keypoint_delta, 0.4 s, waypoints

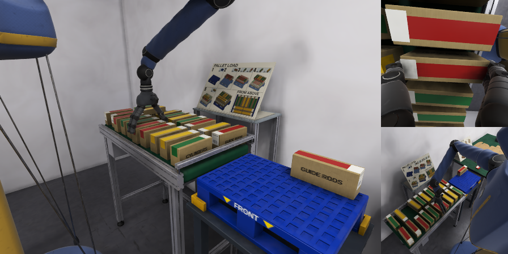R -217 303 1017, 0 100 0, -76 0 -66, 152, tips 0 -99 172, 15 101 172, -15 101 172. Base. Camera 372, -1 30 96, 100 2 0

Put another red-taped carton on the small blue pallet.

R500493499502499502502501502t500535511i500474509m500473509 B500500500
